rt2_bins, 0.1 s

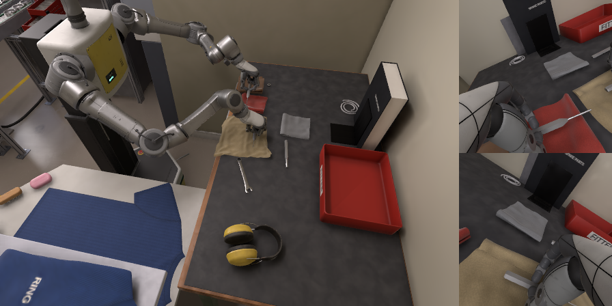R 783 -78 933, 1 9 -100, 100 -5 0, 0, tips 17 37 122, 20 60 123, 7 48 69, -11 46 62. L 719 149 988, 2 -21 -98, -100 -8 -1, 0, tips 18 -39 122, 19 -61 124, 7 -48 69, -11 -47 60. Base. Camera 826 -907 1820, -12 61 -78, 98 18 -1

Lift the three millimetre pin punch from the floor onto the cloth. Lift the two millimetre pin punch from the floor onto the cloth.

0 128 128 128 128 128 128 255 128 128 128 128 128 128 128 128 128 128 128 128 128 128 128 128 128 128 255 128 128 128 128 128 128 128 128 128 128 128 128 128 128 128
